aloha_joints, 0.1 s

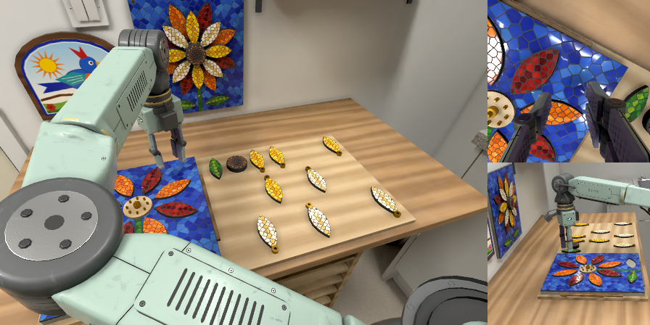R joints -63 108 85 81 73 97 -45, 758 200 92, 0 0 -100, 43 -90 0, 39. Torso joints 579. Base. Camera 243 180 485, 72 -24 -65, -31 -95 1
[-1.103, 1.880, 1.481, 1.420, 1.281, 1.699, -0.793, 0.32, 0.579, 0.000, 0.000, 0.000]

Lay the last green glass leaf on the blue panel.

[-1.032, 1.876, 1.475, 1.431, 1.285, 1.700, -0.707, 0.32, 0.579, 0.000, 0.000, 0.000]
